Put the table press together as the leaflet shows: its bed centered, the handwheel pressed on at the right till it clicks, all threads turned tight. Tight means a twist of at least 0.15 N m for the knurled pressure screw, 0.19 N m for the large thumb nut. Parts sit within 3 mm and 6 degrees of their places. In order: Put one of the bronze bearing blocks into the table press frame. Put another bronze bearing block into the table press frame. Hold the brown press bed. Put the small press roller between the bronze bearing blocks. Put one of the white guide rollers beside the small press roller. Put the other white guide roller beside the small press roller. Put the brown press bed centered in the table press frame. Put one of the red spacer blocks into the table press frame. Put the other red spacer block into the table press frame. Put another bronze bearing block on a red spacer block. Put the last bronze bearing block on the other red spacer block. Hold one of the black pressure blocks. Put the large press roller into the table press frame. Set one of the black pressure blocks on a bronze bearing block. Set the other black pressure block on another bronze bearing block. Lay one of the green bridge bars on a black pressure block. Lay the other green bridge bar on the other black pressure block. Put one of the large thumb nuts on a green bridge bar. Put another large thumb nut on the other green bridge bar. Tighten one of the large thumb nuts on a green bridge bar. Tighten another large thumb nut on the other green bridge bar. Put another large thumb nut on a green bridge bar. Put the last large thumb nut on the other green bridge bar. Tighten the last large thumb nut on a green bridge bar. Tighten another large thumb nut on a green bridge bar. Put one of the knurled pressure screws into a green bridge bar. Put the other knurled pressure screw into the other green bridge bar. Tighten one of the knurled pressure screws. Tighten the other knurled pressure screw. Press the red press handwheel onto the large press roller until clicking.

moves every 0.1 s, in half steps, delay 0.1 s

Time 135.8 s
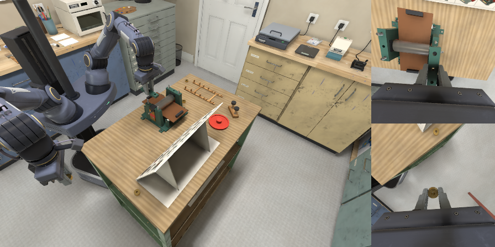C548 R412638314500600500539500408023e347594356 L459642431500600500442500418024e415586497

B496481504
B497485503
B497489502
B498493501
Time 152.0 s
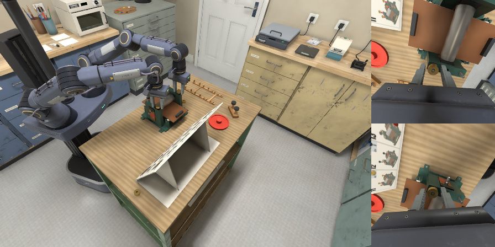C548 R470658424500600500400500502036e396602397 L496658456499600500404499528036e429605496

R498498501500392500500 L497498499500392500500
R496498500500390500500 L497498499500392500500
R497500499500392500500e506516488 L498500501500390500500
R497498499500394500500 L496498502500392500500
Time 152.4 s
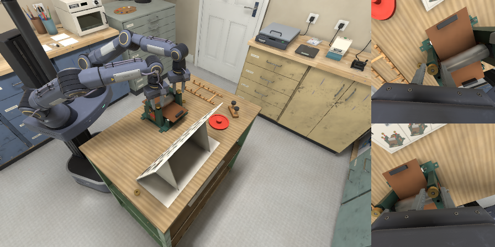C548 R470658424500600500429500429036e397604395 L496658456499600500413499450036e428604495

R497500499500390500500 L496498500500392500500
R496498502500392500500 L496498500500394500500
R498498501500394500500 L497500499500392500500
R497500499500394500500e507516492 L498500501500392500500
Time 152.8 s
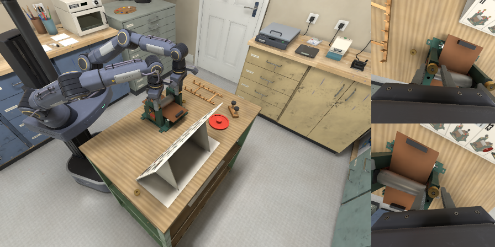C548 R470658424500600500503500400036e398606394 L496658456500600499477499403036e427603494

R497500499500390500500 L498498501500390500500
R497498499500392500500 L497498499500394500500
R498498501500394500500 L497498499500394500500
R497500499500392500500e506516495 L496498502500392500500
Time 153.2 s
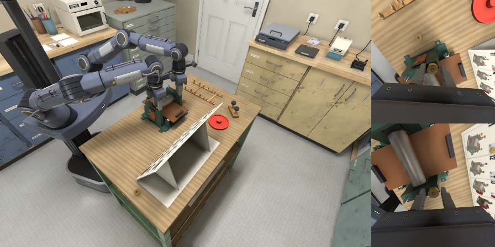C548 R470658424500600499574500433036e399608393 L496658456500600500554500416036e426602492

R497500499500390500500 L496500502500390500500
R497498499500390500500 L497498499500390500500
R498498501500394500480 L497498499500394500480e501504493
R498498501500416500500 L496498502500414500500
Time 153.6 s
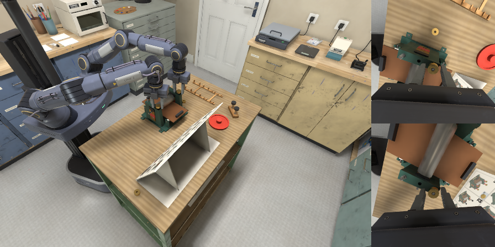C548 R470658424500600500600500508036e400610392 L496658456500600500598500482036e425601490

R498498501500438500500 L496500502500438500500
R496498502500466500500 L498498501500466500500
hold
R496500500502498499500
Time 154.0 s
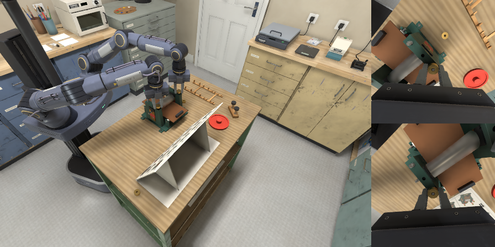C548 R470658424500600499593500536025e400610391 L496658456500600500599500511025e425601490

hold
hold
hold
R496500500500524500500 L496498500500522500500
R496500500500550500500e504504503 L496498500500548500500
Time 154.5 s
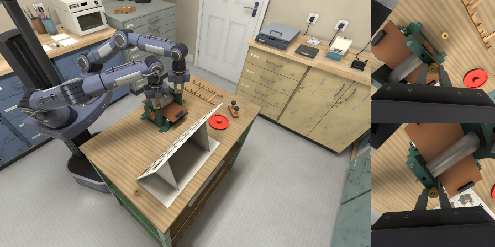C548 R470658424500600500594500535025e400610391 L496658456500600500600500509025e425601490

R496500500500578500500 L496498500500576500500
R496500500500598500500 L497498499500598500500
R496500500500608500500 L497498499500606500500
R496500500500610500500e501498506 L497498499499606498500
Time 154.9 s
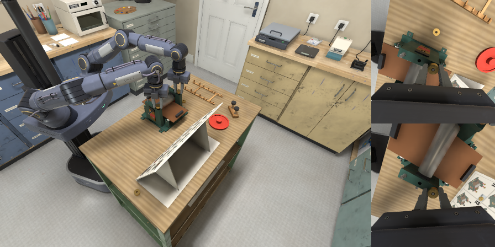C548 R470658424500600500597500475025e399608392 L496658456500600500586500449025e426602491

R496500500500610500500 L497498499500608500500
R496500500500610500500 L497498499500608500500
R496500500500608500500 L497498499499606498500
R496500500501608502500e502498508 L497498499500608500500
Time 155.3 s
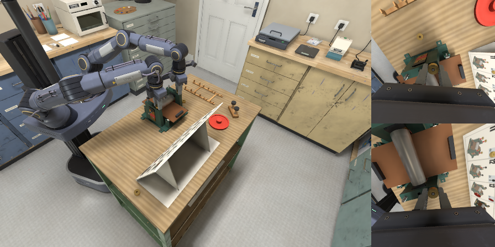C548 R470658424500600500548500412025e398607393 L496658456500600500523500403025e426602493

R494500501501610502500 L497498499500608500500
R494500501500612500500 L499498498498610501500
R495500503500610500500e502496508 L499498498498610501500
R495500503501610502500 L498498496497610499500
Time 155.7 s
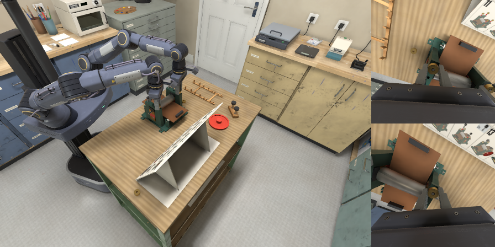C548 R470658424500600500470500405025e398605394 L496658456499600500446500416025e428604494

R495500503501612502500 L498498496497610499500
R495500503501612502500 L496498497497608499500
R495500503500608500500 L496498497497606499500
R495500503500608500500e501496506 L496498497500608500500e510514506
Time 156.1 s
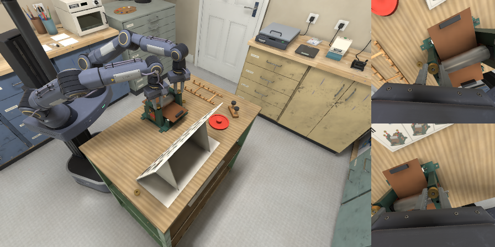C548 R470658424500600500410500457025e397603396 L496658456500600500402500482025e428604496

R496500502500610500500 L496498497500610500500
R496500502502608499500 L496498497498608501500
R496500502502610499500 L496498497498608501500
R496500502500606500511 L496498497498604501511
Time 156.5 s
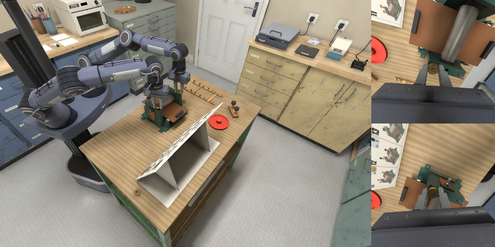C548 R470658424500600500407500536025e396601398 L496658456500600501419500559025e429606497

R496500502500586500500e502500508 L495498498500586500500
R496500502500560500500 L495498498500560500500
R497498499500512500500 L495498498500510500500
R497496499502464499500 L495498498500464500500
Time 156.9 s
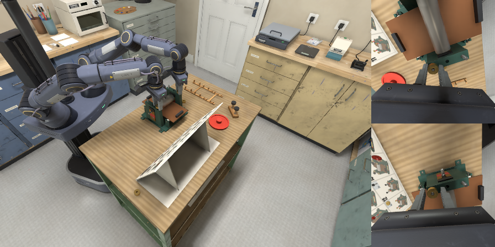C548 R470659424500600500439500579036e396600399 L496658456500600501461500592025e430606498

R497498499502426499500 L495498498498426501500
R497498499500402500500 L495498498498402501500
R497500499500392500500 L495498498500392500500
R497500499500392500500e510518489 L498498501500390500500
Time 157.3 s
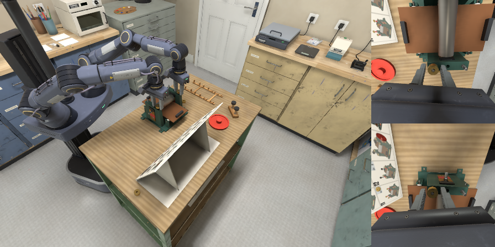C548 R470658424500600500405500533036e396601398 L496658456500600500417500556036e429605497

R497500499500392500500 L498500501500390500500
R497498499500390500500 L497500499500392500500
R497498499500390500500 L496498500500390500500
R496498500500392500500 L496498502500392500500
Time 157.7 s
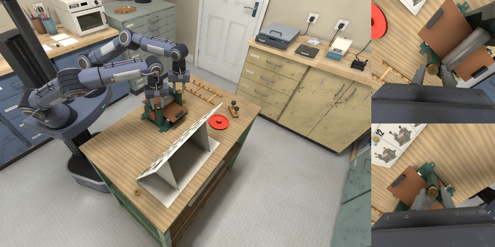C548 R470658424500600500412500453036e397603396 L496658456500600500402500478036e428604496

R496500502500392500500e507516492 L498498501500392500500
R498500501500392500500 L497498499500392500500
R499500498500392500500 L497500499500392500500e502506495
R497498499500392500500 L496498500500392500500
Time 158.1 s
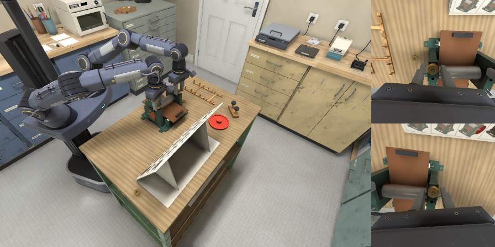C548 R470659424499600500474500403036e398606394 L496658456500600500450500414036e427603494

R496498500500394500500 L496498502500394500500
R497498499500394500500 L497498499500394500500
R498498501500392500500e506516495 L498500501500392500500
R498498501500392500500 L497500499500392500500
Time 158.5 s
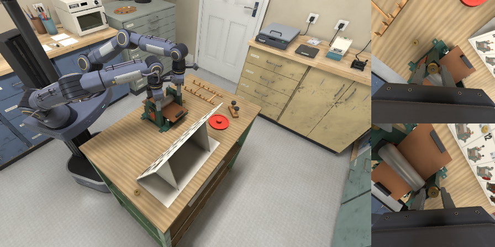C548 R470658424500600500551500414036e399608393 L496658456500600500527500404036e426603493

R497500499500390500500 L496498500500390500500
R497498499500390500500 L496498502499390498500
R498498501500392500500e505516496 L498498501499392498500
R498498501500396500480 L498498501500396500480
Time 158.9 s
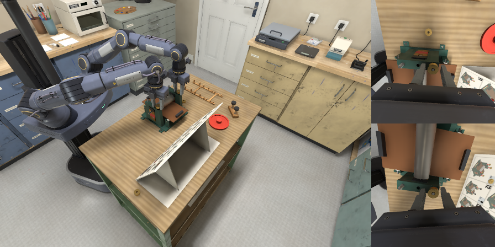C548 R470658424500600499598500478036e400610392 L496658456500600500589500454036e425601491

R497500499500412500500 L497498499500412500500
R497500499502436499500 L496498502500436500500
R496498502502466499500 L496498502500466500500
R498498501500490500500
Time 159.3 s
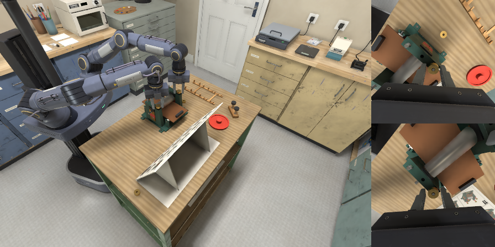C548 R470658424500600500594500535025e400611391 L496658456500600500600500509025e425601490

hold
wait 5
R496498502
hold
hold
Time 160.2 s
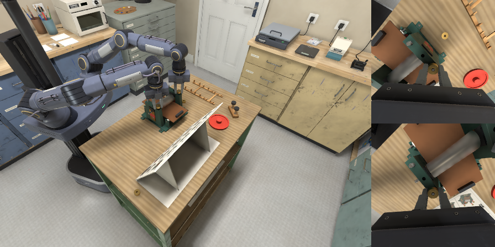C548 R470658424500600500593500536025e400611391 L496658456500600500599500511024e425601490

R496498502500522500500 L496498500500522500500
R496498502500548500500 L496498500500548500500
R496498502500578500500 L496498500500576500500
R496498502500598500500e501500506 L497498499500598500490
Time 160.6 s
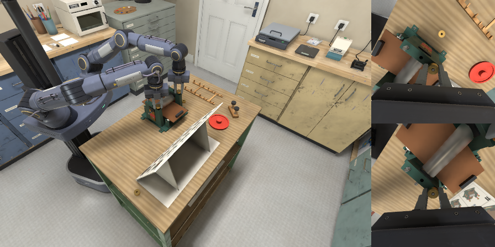C548 R470659424500600500600500503025e399609391 L496658456500600500597500477024e425601491

R496498502500606500500 L497498499500606500500
R495498503500608500500 L498498501500608500500
R495498503500610500500 L498498501500610500500
R495498503500608500500e503498505 L498498501500608500500
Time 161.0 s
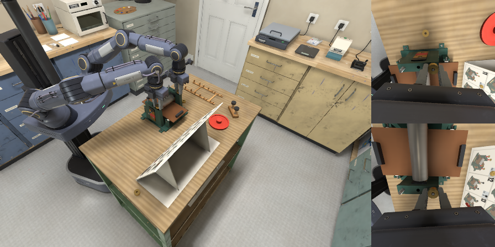C548 R470659424500600500572500430025e399608393 L496658456500600500551500414023e426602492

R495498503500608500500 L498498501498608501500
R495498503501610502500 L499498498498610501500
R495498503501608502500 L499498498499608498500e512516507
R495498503500610500500 L499498498499612498500
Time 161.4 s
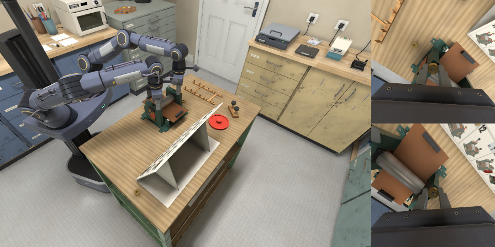C548 R470659424500600500498500400025e398606394 L496658456499600500472500404023e427603494

R495498503500606500500 L499498498498606501500
R495498503501606502500 L498498496497606499500
R495498503501608502500e501498506 L498498496497608499500
R495498504500610500500 L498498496498610501500
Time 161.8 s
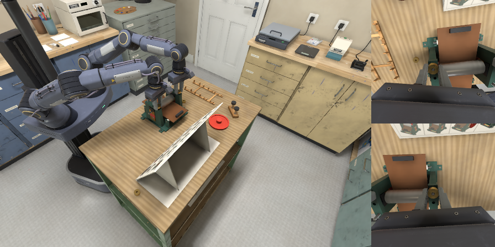C548 R470659424500600500427500432024e397604395 L496658456499600500412500453023e428604496

R495498504500610500500 L498498496498610501500
R495498504500608500500 L498498496497610499500
R495498504502608499500 L496498495497610499500
R495498503502610499500e499496507 L496498495498610501500
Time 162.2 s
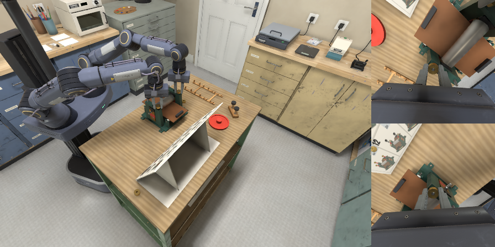C548 R470659424500600500400500507024e396602397 L496659456500600501405500532023e429605497

R495498503500608500500 L496498495498608501500
R495498503500606500512 L496498495498606501513
R495498504502586499500 L494498496498586501500
R495498504500558500500 L494498496498558501500
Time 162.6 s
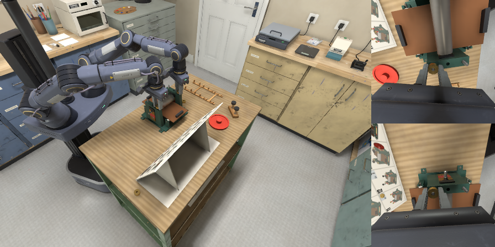C548 R470659425500600501431500572034e395600399 L496659456500600501452499588023e430606498

R496496497500512500500 L495498498500512500500
R496498497500464500500e507510492 L496498500500466500500
R498498496500426500500 L497500499500426500500
R499500498500402500500 L497500499500402500500
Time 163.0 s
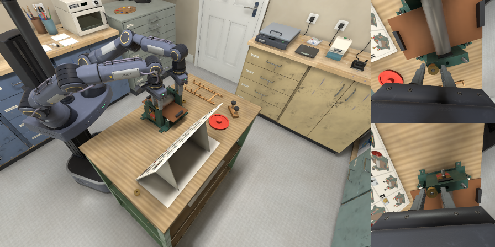C548 R470658424500600500419500559036e396601398 L496659456500600501437499578036e429606497

R498500501500394500500 L497498499500394500500
R496500502500392500500 L496496502499392498500
R497498499500390500500e508516489 L496498502500390500500e501504497
R497498499500394500500 L498498501500392500500
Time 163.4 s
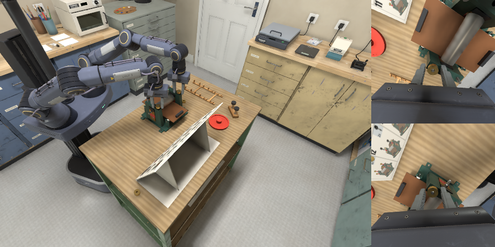C548 R470658425500600500402500482036e397603396 L496658456500600500400500508036e429605496

R497498499500392500500 L497500499500392500500
R497498499500392500500 L497498499500394500500
R497500499500390500500e507518492 L496498500500390500500
R498500501500392500500 L496500500500390500500
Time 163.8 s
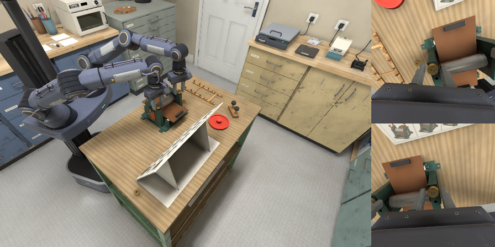C548 R470658424500600500445500416036e398605395 L496659456499600500425500434036e428604495

R497500499500392500500 L498498501500390500500
R497498499500392500500 L498498501500394500500
R497498499500390500500 L496498500500392500500
R498498501500390500500e508516494 L496498500500390500500
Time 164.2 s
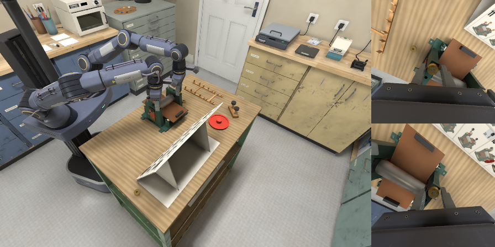C548 R470659424500600500524500403036e398606394 L496659456500600500498500400036e427603494

R496498502500394500500 L498498501500392500500
R497500499500390500500 L498500501500390500500
R497498499500392500500 L497500499500392500500
R498498501500390500500e505516497 L496498500500390500500
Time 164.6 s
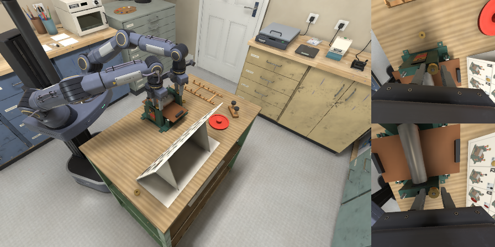C548 R470659424500600500587500451036e399608392 L496659456500600500571500430036e426602492

R498498501500392500500 L496498500500394500500
R497500499500396500480 L498498501500398500480
R497498499500416500500 L498498501502414499500
R498498501500440500500 L498498501502438499500
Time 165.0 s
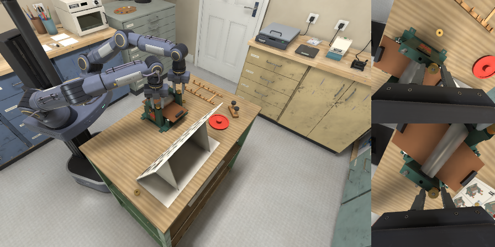C548 R470659424500600500598500522036e400610391 L496659456500600500600500496036e425601490

R498498501500466500500 L496498500499466498500
hold
L496498500500500500500
hold
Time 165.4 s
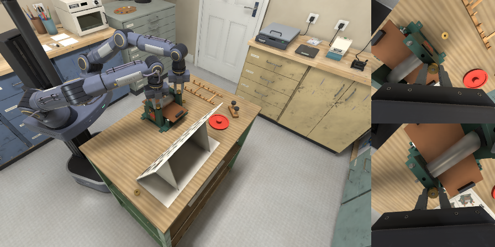C548 R470658424500600500593501536024e400610391 L496659456501600500599500511025e424601490

hold
R496500502501500497490
hold
R496500500500500500500
hold
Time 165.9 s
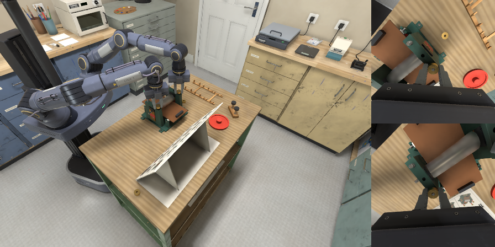C548 R470658424501600500593500536024e400610391 L496659456501600500599499511025e424601490

hold
R496500500500522500500 L496498500500524500500
R496500500500548500500e504504503 L496498500500550500500
R497500499500578500500 L496498500500578500500e513512509
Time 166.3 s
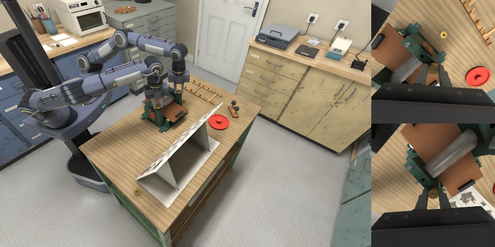C548 R470658425501600500598499520024e400610391 L496659456501600500600499493025e424601490

R497500499500598500500 L496498502500596500500
R496500500501608502500 L498498501500606500500
R496500500501610502500 L498500501500608500500
R495500498500608500500e503498505 L498498501500608500500
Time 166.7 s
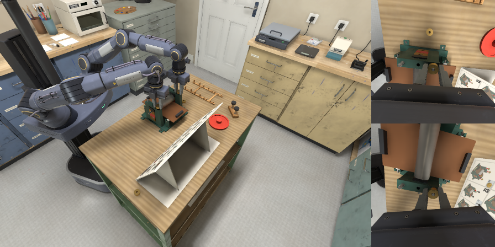C548 R471659425500600500585500447023e399608392 L496659456500600500568500427025e426602493

R493500499500610500500 L497500499500610500500
R493500499501608502500 L497500499500606500500
R492500502501610502500 L497500499500608500500
R492500502501610502500e501498506 L499498498500608500500
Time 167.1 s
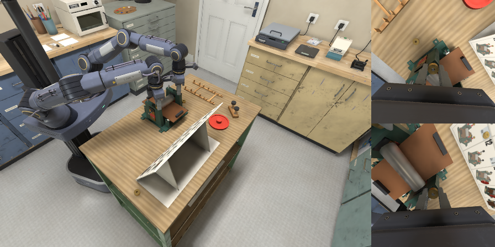C548 R471659424501600500519499402023e398606393 L496659456500600500493500400025e427603494

R492500502501608502500e501500506 L499498498500608500500
R491500504501608502500e500496509 L499498498499610498500
R491500504501610502500e500494509 L498498496499610498500
R491500504501610502500e500494509 L498498496497610499500
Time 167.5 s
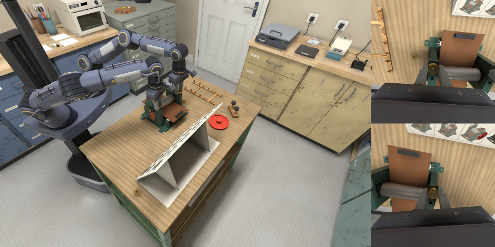C548 R471659424500600499442500419023e398605395 L496659456499600501423500437025e428604495

R492500506503608501500e500494509 L498498496498608501500
R492500506503608501500e498494510 L498500496498608501500
R494500505503608501500e498494510 L496500497497608499500
R495500507503610501500e500494509 L496500495497610499500
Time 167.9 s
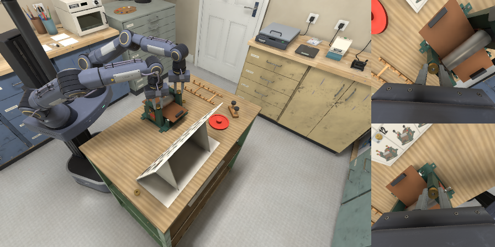C548 R470659424500600500401500487023e397603396 L496659456500600501401500513025e429605497

R495500507502608499500e500494509 L496500495500608500500
R496500506502610499500e499496512 L496498495500610500500
R496498506502604499513 L496498495498606501511
R496498506502586499500 L494498496498586501500
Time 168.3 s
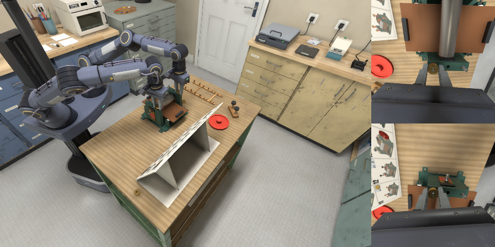C548 R470659424500600500422500562023e396601398 L496659456500600501441500581025e430606498

R498498505502558499500 L494498496498556501500
R498498501500512500500 L495498498500512500500
R497498499500464500500 L495498498500464500500
R497500499500428500500 L497500499500426500500
